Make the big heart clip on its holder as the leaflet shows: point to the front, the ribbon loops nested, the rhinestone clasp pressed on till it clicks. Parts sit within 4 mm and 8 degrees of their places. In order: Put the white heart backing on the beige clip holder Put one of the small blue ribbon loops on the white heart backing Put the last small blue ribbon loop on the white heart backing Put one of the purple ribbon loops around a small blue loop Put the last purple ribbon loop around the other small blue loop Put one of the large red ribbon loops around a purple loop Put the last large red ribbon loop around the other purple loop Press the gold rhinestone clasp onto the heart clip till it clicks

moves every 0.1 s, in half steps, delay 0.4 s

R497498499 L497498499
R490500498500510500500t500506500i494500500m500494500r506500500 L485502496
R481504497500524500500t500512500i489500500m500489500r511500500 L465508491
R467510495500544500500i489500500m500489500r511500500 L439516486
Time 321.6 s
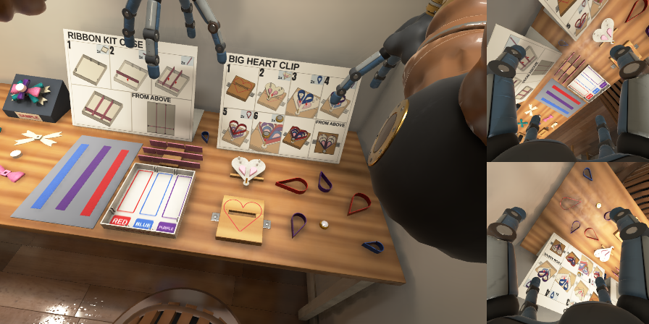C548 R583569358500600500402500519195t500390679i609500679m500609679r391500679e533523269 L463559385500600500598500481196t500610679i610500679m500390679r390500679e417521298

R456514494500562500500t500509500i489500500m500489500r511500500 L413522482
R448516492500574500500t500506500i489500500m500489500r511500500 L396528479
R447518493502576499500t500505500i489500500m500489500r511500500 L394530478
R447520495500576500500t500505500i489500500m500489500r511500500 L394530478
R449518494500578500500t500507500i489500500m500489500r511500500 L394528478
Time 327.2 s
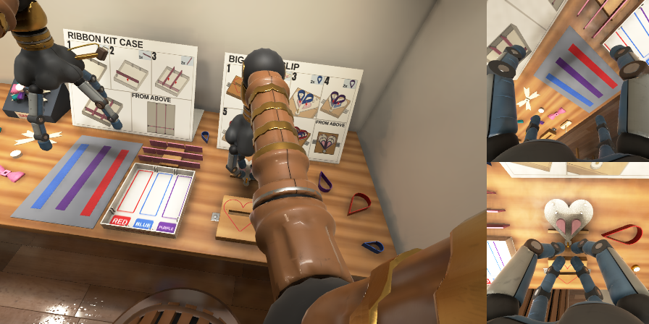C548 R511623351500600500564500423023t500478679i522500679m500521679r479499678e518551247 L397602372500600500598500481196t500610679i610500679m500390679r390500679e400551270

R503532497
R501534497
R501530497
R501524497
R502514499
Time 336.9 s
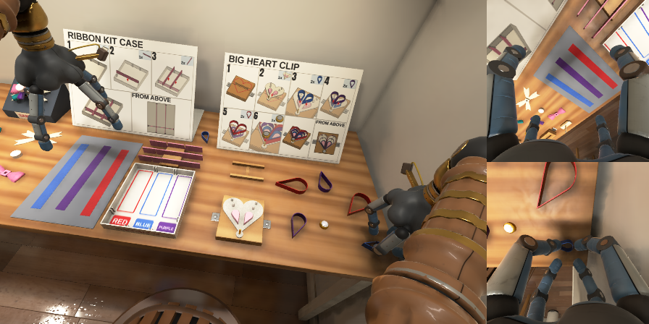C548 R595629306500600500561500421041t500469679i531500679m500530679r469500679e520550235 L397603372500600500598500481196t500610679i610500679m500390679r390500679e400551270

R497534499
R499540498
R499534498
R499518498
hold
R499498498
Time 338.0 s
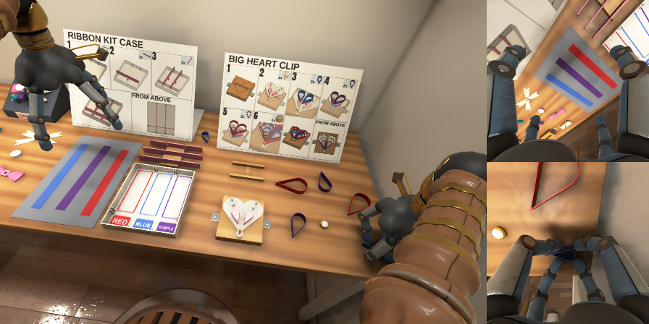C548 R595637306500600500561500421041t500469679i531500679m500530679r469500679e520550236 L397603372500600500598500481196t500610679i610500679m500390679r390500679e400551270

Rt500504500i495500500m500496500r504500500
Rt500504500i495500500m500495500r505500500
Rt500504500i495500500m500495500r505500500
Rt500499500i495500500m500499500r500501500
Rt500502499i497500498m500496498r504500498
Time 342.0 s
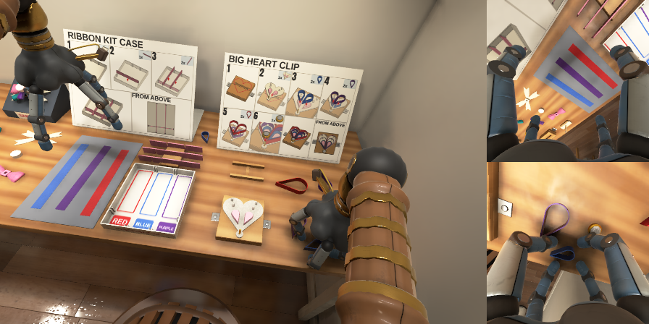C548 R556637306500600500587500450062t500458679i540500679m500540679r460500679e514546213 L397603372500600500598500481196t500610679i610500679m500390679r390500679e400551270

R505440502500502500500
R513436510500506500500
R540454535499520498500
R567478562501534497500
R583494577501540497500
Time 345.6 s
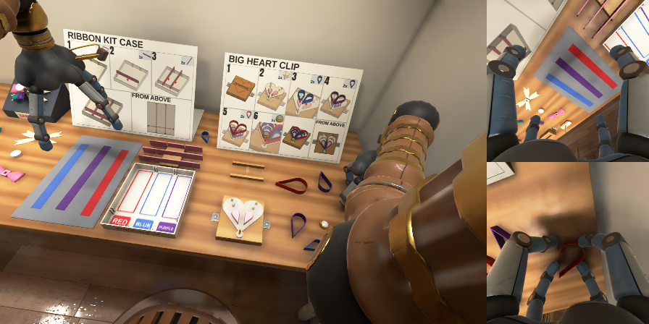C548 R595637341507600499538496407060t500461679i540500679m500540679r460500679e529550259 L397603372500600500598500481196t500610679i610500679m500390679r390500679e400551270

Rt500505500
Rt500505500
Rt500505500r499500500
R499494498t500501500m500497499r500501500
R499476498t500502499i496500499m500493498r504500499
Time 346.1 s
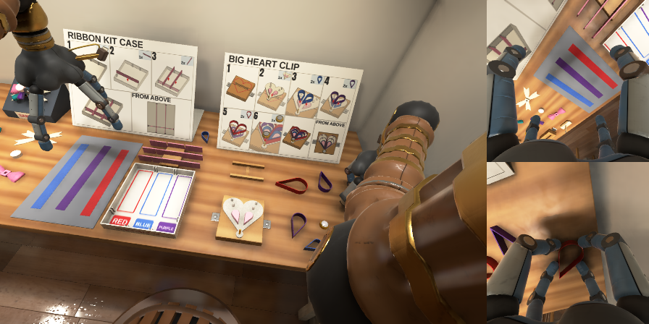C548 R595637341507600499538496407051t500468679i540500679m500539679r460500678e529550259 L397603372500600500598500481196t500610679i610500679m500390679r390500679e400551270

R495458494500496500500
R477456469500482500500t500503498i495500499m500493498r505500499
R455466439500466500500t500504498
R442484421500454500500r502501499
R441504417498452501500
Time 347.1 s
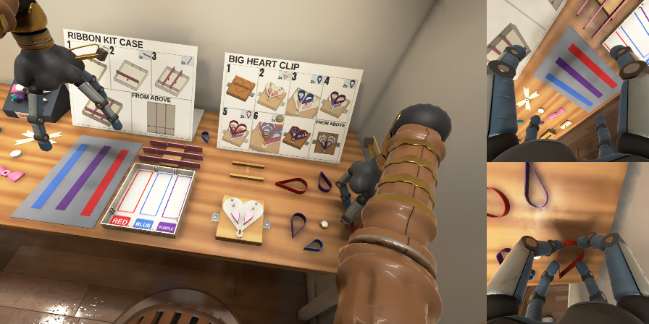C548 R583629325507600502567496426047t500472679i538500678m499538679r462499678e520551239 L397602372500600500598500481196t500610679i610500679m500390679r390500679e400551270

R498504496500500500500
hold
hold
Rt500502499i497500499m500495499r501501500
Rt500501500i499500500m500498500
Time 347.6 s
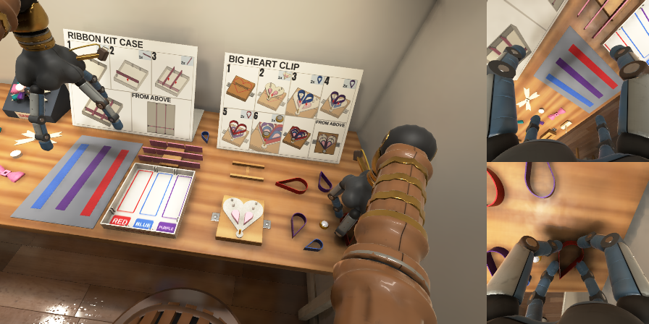C548 R581637323507600502570497429047t500472679i538500678m500538679r462499678e519550236 L397603372500600500598500481196t500610679i610500679m500390679r390500679e400551270

Rt500499500i501500500m500501500r499500500
Rt500498500i502500500m500501500r498500500
Rt500498500i502500500m500502500
Rt500497500i503500500m500502500r497500500
Rt500493500i506500500m500505499r494500500
Rt500490500i504500500m500503499r494500500
Ri501500500m500501500r494500501
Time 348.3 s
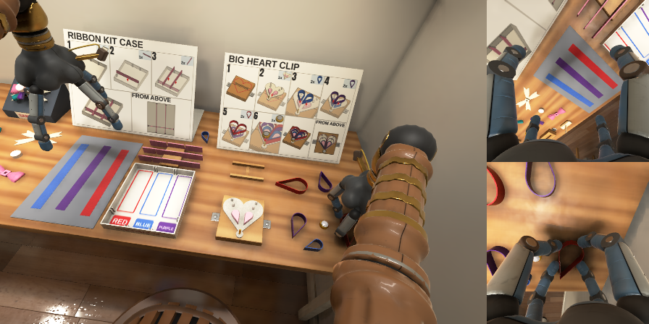C548 R581637323507600502570497429050t500470679i540500679m500540680r461499678e519550236 L397603372500600500598500481196t500610679i610500679m500390679r390500679e400551270

Ri498500500m500498500r495501501
R499496498i497500500
R499478498r496501501
R499458498r499500500
R496442495r502500500
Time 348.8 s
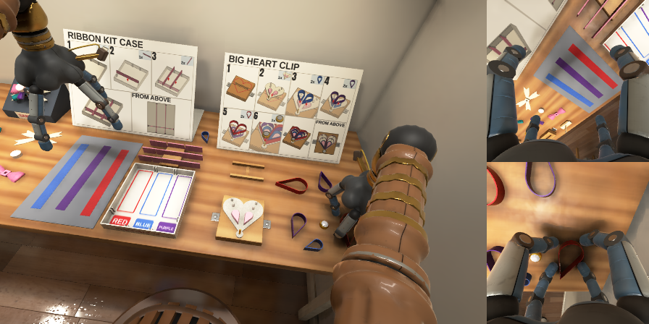C548 R581637323507600502570497429063t500461679i545500679m500543679r455500678e519550236 L397603372500600500598500481196t500610679i610500679m500390679r390500679e400551270

R484438488500502500500r504500500e499498478
R452456467503506501500r505500500
R424476448503510501500r505500500
R410488437503512501500
R412492441503512501500
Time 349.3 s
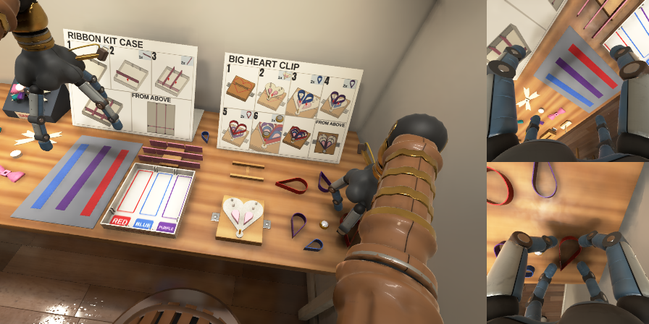C548 R581629323507600502570497429063t500459679i542500679m500541679r452500679e519550235 L397603372500600500598500481196t500610679i610500679m500390679r390500679e400551270

R431494454503508501500
R456496469503506501500
R477500484
hold
hold
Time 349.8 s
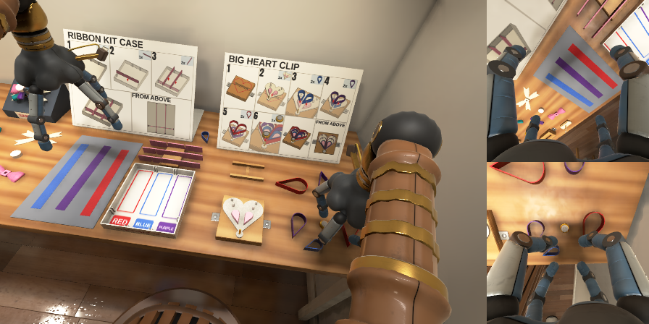C548 R562622310507600504563499423063t500459679i542500679m500541679r458500679e511546214 L397603372500600500598500481196t500610679i610500679m500390679r390500679e400551270

R501498497
Rt500499500
Rt500490503i514500504m500510503r486500504
Rt500472505i548500505m500532506r453500505
Rt500449504i579500494m500554503r421500494
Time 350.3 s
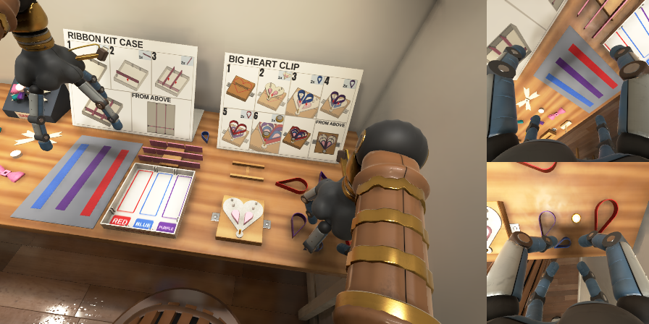C548 R556622306507600505561500421063t500459679i542500679m500541679r458500679e509543208 L397603372500600500598500481196t500610679i610500679m500390679r390500679e400551270

Rt500443498i586500478m500558497r414500478
Rt500461495i561500474m500541494r438500474
Rt500479495
Rt500491497i513500490r487500490
hold
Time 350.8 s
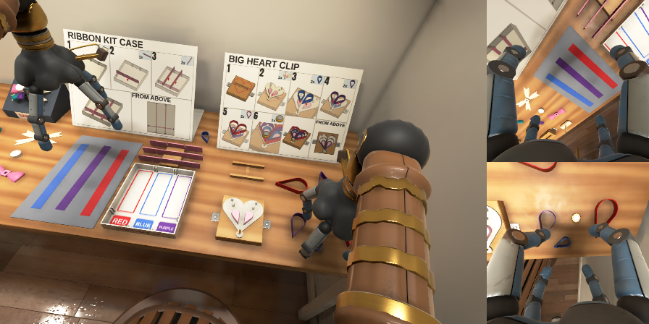C548 R556621306507600505561500421117t500432685i583500685m500569685r418500685e509543208 L397603372500600500598500481196t500610679i610500679m500390679r390500679e400551270

hold
R499514498t500504500m500500499
R499528498t500513500m500494499
R500532500t500513500m500489500
R501528497t500511500m500488500
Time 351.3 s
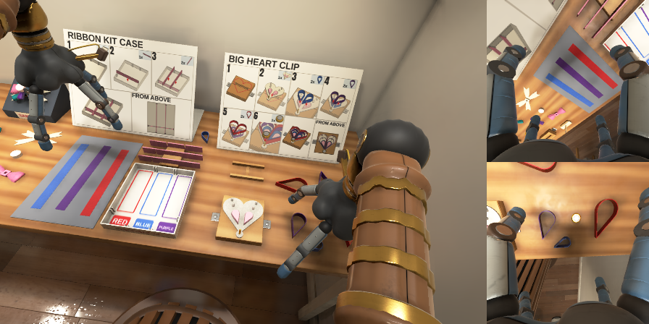C548 R556621306507600505561500421195t500389679i645500658m500609679r355500658e509543208 L397603372500600500598500481196t500610679i610500679m500390679r390500679e400551270

R501516497t500507500m500488500
Rt500506500m500489500
R499500498t500504500m500489500
Rt500505500m500488500
Rt500506500m500488500
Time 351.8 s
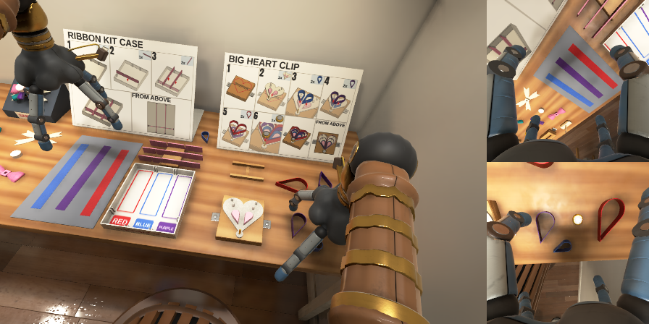C548 R556628306507600505561500421177t500402679i646500658m500599679r354500658e509544209 L397603372500600500598500481196t500610679i610500679m500390679r390500679e400551270

Rt500508500m500488500
Rt500508500m500488500
Rt500508500m500488500
Rt500508500m500488500
Rt500508500m500488500
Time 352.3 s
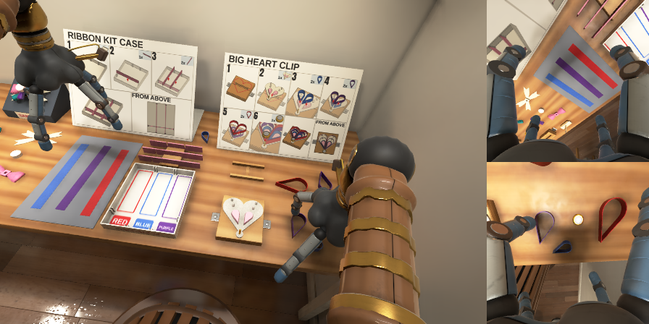C548 R556629306507600505561500421151t500411679i646500658m500582679r354500658e509544209 L397603372500600500598500481196t500610679i610500679m500390679r390500679e400551270

Rt500508500m500488500
Rt500508500m500488500
Rt500511500m500488500
Rt500512500m500488500
Rt500512500m500488500
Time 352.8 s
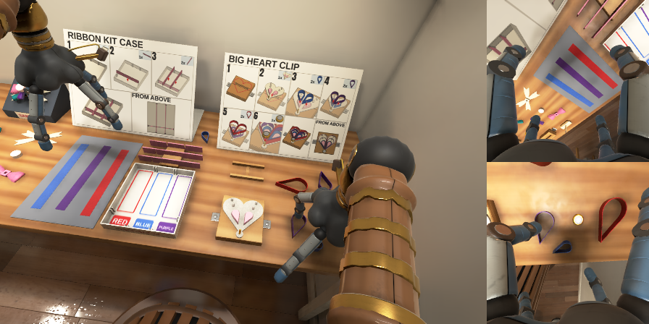C548 R556629306507600505561500421121t500424679i646500658m500565679r354500658e509544209 L397603372500600500598500481196t500610679i610500679m500390679r390500679e400551270

Rt500512500m500488500
Rt500513500m500487500
Rt500513500m500487500
Rt500513500m500489500
Rt500513500m500494500
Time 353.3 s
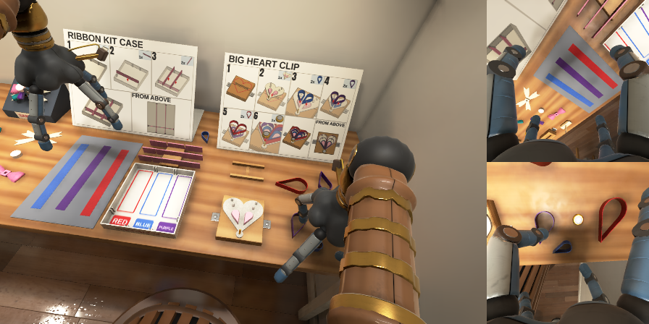C548 R556629306507600505561500421088t500439679i646500658m500547679r354500658e509544209 L397603372500600500598500481196t500610679i610500679m500390679r390500679e400551270

Rt500513500m500496500
Rm500498499
Rt500502498i497500502m500494497r502500501
R499502498t500503500i500501500m500499500r500500499
R499516498t500503499m500498499r500500499
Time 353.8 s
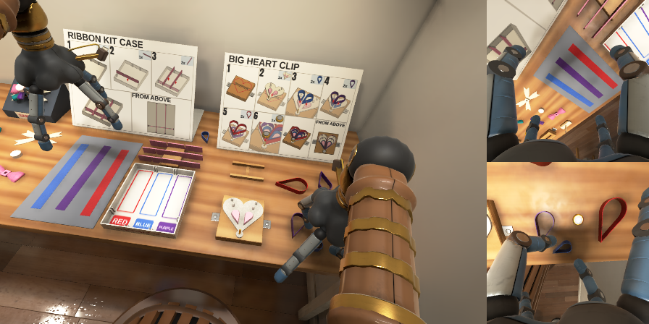C548 R556629306507600505561500421052t500459679i646500658m500531679r354500658e509544209 L397603372500600500598500481196t500610679i610500679m500390679r390500679e400551270

R499532498t500505499i497500503m500498499r503500503
R499538498500502500500t500503499i492500506m500497499r503500503
R499534498t500499500i501500499m500501500r499500500
R499520498t500501500i499500500m500499500r501500501
Ri498500502m500499500r505500504
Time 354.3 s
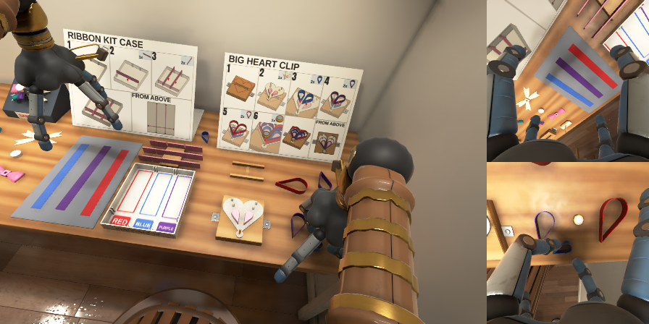C548 R556630306507600505561500421039t500469679i645500658m500528678r355500658e509544209 L397603372500600500598500481196t500610679i610500679m500390679r390500679e400551270

Ri493500505r505500504
Ri494500505r506500505
Rt500500501i507500495m500501501r494500495
Rt500502501m500498501
Rt500503501m500498501
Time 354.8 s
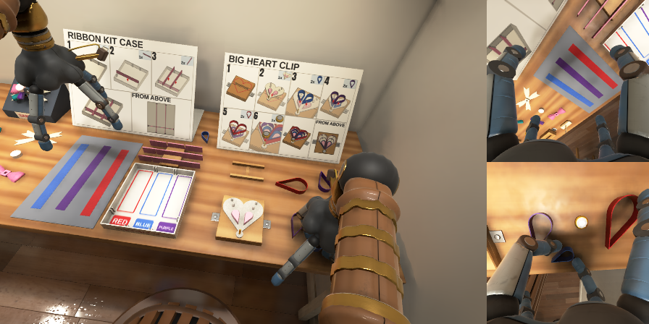C548 R556637306507600505560500420035t500471678i642500661m500526677r357500661e509544211 L397603372500600500598500481196t500610679i610500679m500390679r390500679e400551270

Rt500504501m500497501
Rt500505500m500496500
Rt500505500m500496500
Rt500506500m500495500
Rt500501499m500499499
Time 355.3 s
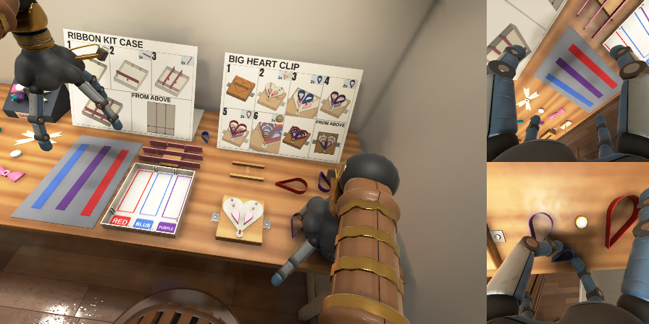C548 R556637306507600505561500420031t500473679i645500658m500524678r355500659e509544211 L397603372500600500598500481196t500610679i610500679m500390679r390500679e400551270

R499496498t500502498i497500503m500496497r502500502
R501482497i494500505m500496497r504500504
R501462497t500504499i493500506m500494498r505500504e505498491
R499446498i494500505m500495499
R494440501500494500500i494500504r503500502
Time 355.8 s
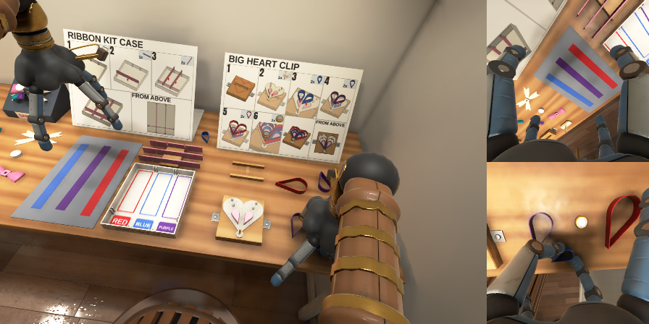C548 R556637306507600505561500420023t500478680i646500658m500521680r354500658e509544211 L397603372500600500598500481196t500610679i610500679m500390679r390500679e400551270

R471448509500476500500t500504498i495500503r505500504
R446462517500454500500
R429482523498438501500i499500501r505500504
R419494525498432501500
R417500526500430500500
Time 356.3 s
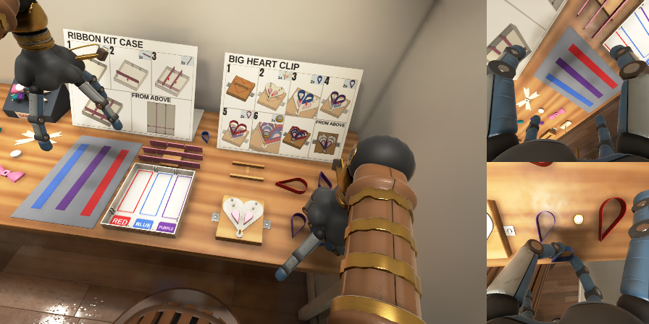C548 R556626306507600506562500421023t500478679i638500664m500521679r360500662e509543208 L397603372500600500598500481196t500610679i610500679m500390679r390500679e400551270

R417500526501428502500e539502504
R417500526501430502500
R417500526501430502500
R418498528501430502500
R418498528501430502500
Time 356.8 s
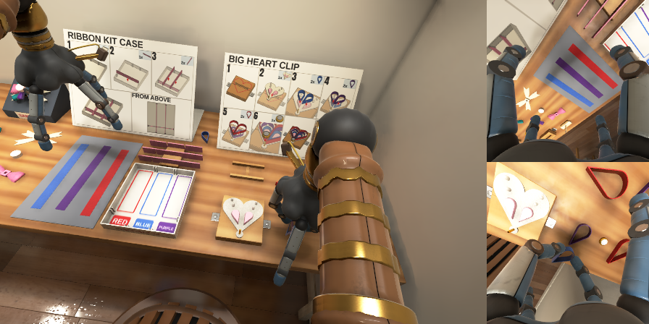C548 R536621313504600508594499467023t500479679i635500666m500521679r365500667e515543205 L397603372500600500598500481196t500610679i610500679m500390679r390500679e400551270

R423502524499434503500
R433508521499442503500
R457518513501464502500
R484526503
R499518498
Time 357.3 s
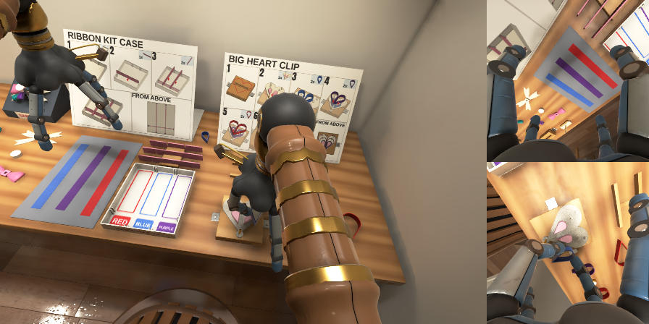C548 R513622321498600508594499534023t500479679i634500667m500521679r365500667e524545211 L397603372500600500598500481196t500610679i610500679m500390679r390500679e400551270

hold
R501500497500500500500
hold
hold
R502500499500504500500
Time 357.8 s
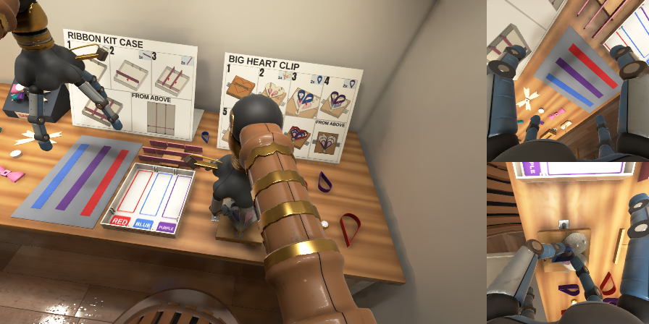C548 R504626324495600507581500559023t500479679i634500667m500521679r366500667e525547217 L397603372500600500598500481196t500610679i610500679m500390679r390500679e400551270

R502502499500508500500t500503499m500494497
R501510497
R499516498
R499516498
R499512498
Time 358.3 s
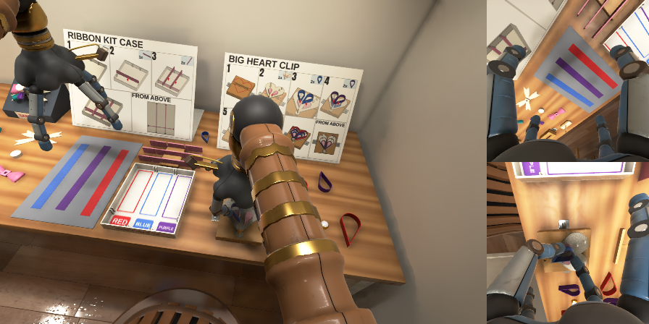C548 R504626324495600506581500558023t500479679i634500667m500521679r366500667e525547217 L397603372500600500598500481196t500610679i610500679m500390679r390500679e400551270

R501510497
R501508497
hold
hold
hold
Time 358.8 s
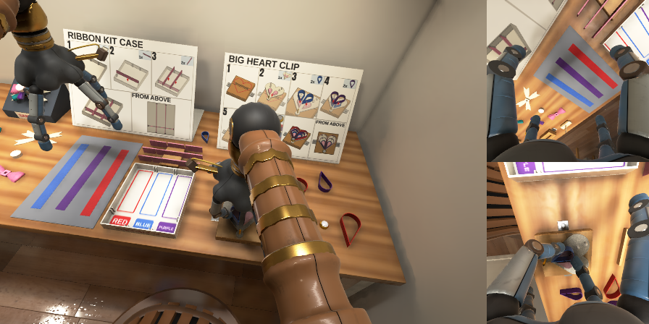C548 R504630324495600506583500556023t500478680i634500667m500520679r366500667e525547217 L397603372500600500598500481196t500610679i610500679m500390679r390500679e400551270

Rt500503499m500496498
Rt500501499m500499499
Rt500499500m500501500
Rt500498500m500501500
Rt500498500m500502500
Rt500497500m500503500
Rt500495500i502500499m500506500r498500498
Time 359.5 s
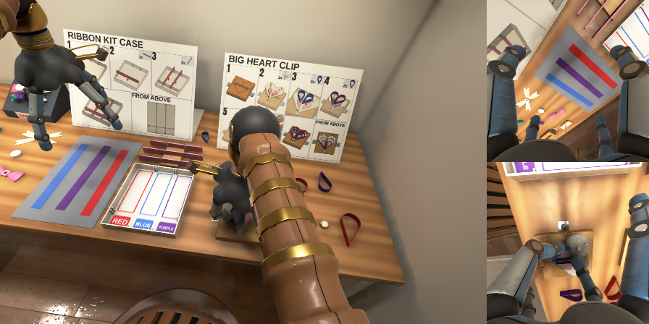C548 R504631324495600506583500556024t500478680i634500667m500521679r366500667e525547217 L397603372500600500598500481196t500610679i610500679m500390679r390500679e400551270

Rt500490500i507500495m500510500r493500495
Rt500490500i508500493m500511500r491500493
Rt500493499i507500494r492500493
Ri506500495r496500496
Rr495500496
R500496500r495500496
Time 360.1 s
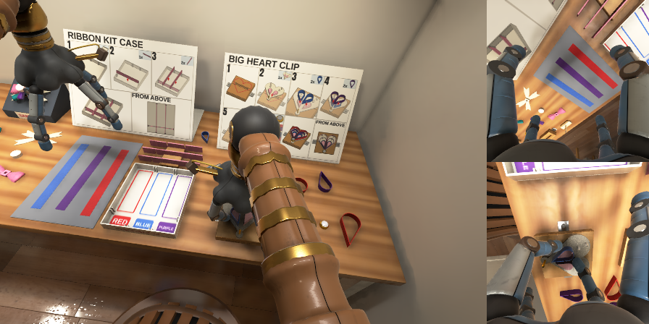C548 R504631324495600506583500556040t500469680i638500664m500529679r361500664e525547217 L397603372500600500598500481196t500610679i610500679m500390679r390500679e400551270

R500478500
R499456498r496500496
R498438501503496501500r498500498
R491434509503488501500e509502509
R467454534505464502500
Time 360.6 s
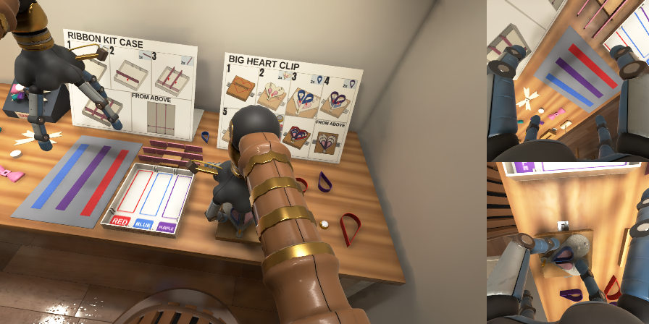C548 R504630324495600506583500556051t500465679i646500658m500535679r356500660e525547218 L397603372500600500598500481196t500610679i610500679m500390679r390500679e400551270

R442478561509438505500
R431492575509426509500
R427498577509424511500
R427500577508424514500
R427498577507424515500
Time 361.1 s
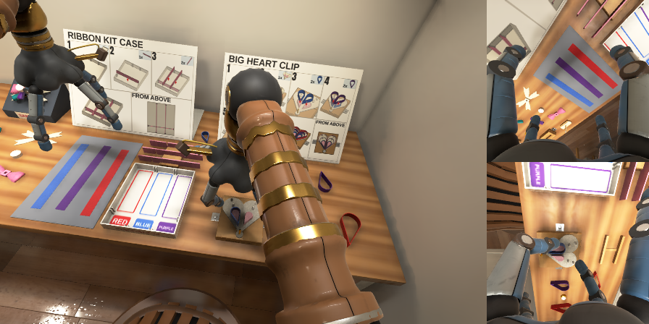C548 R499617329492599509570499572051t500465679i646500658m500535679r354500657e526547219 L397603372500600500598500481196t500610679i610500679m500390679r390500679e400551270

R430496578505424515500
R430498578503426516500
R429498576500426515500
R431498575499428513500
R437496570498434514500
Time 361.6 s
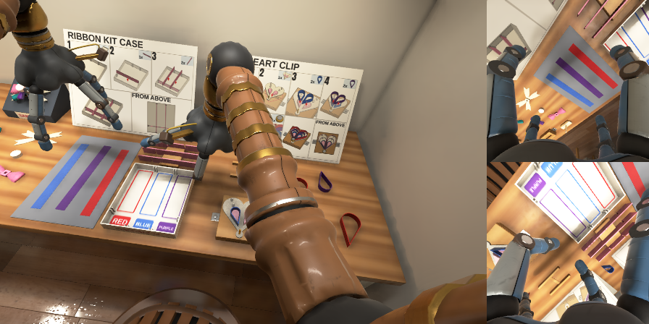C548 R478616351475597504504497600051t500465679i646500658m500535679r354500657e522551244 L397603372500600500598500481196t500610679i610500679m500390679r390500679e400551270

R443496563497440512500
R453504552497452508500
R472518530498470505500
R488524512501486502500
hold
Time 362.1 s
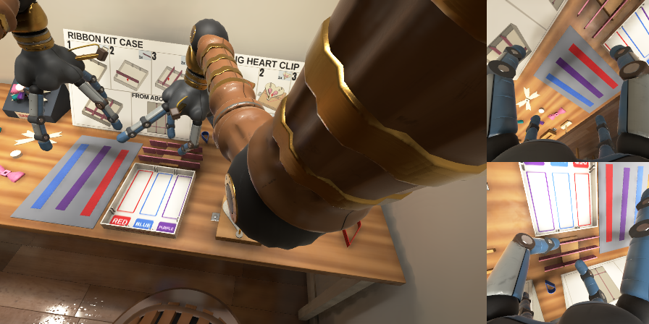C548 R459617371467592482441495580051t500465679i646500658m500535679r354500657e511545279 L397603372500600500598500481196t500610679i610500679m500390679r390500679e400551270

R501502497503500501500
hold
hold
R502498499
hold
